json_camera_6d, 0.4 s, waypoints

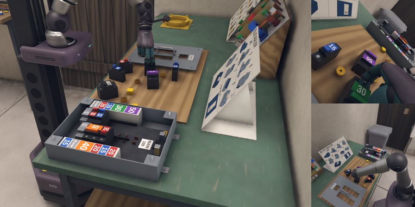R -29 -204 1356, 0 83 56, 6 56 -83, 36, tips 15 21 124, 24 72 125, 7 72 125, -10 40 61, -21 40 56. Base. Camera 672, 1 -83 -56
{"arm": {"position": [-0.029, -0.204, 1.356], "rotation": [0.998, -0.031, 0.052, 0.060, 0.562, -0.825], "gripper": 0.036, "thumb": [0.015, 0.021, 0.124], "index": [0.024, 0.072, 0.125], "middle": [0.007, 0.072, 0.125], "ring": [-0.010, 0.040, 0.061], "little": [-0.021, 0.040, 0.056]}, "base": [0.000, 0.000, 0.000]}

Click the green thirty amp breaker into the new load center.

{"arm": {"position": [-0.028, -0.258, 1.319], "rotation": [0.998, -0.033, 0.051, 0.061, 0.561, -0.825], "gripper": 0.022, "thumb": [0.017, 0.048, 0.116], "index": [0.022, 0.056, 0.121], "middle": [0.006, 0.058, 0.120], "ring": [-0.010, 0.041, 0.058], "little": [-0.021, 0.041, 0.053]}, "base": [0.000, 0.000, 0.000]}
